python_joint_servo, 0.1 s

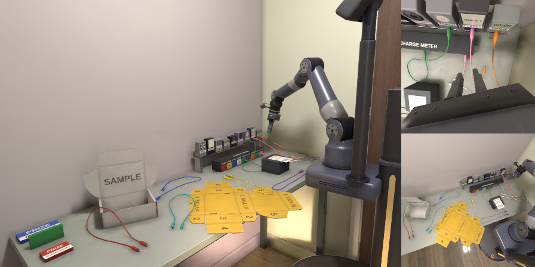R joints 26 42 72 11 57 -53, 571 -206 180, 21 8 -97, 36 -93 0, 25. Torso joints 519. Base. Camera -391 1384 549, 69 -69 -20, -71 -70 -4
arm.servo_j([0.450, 0.734, 1.264, 0.195, 0.996, -0.917])
arm.gripper.move(0.025)
torso.move(0.519)
base.move(0.000, 0.000, 0.000)

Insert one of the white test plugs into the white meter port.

arm.servo_j([0.446, 0.672, 1.404, 0.223, 0.957, -1.095])
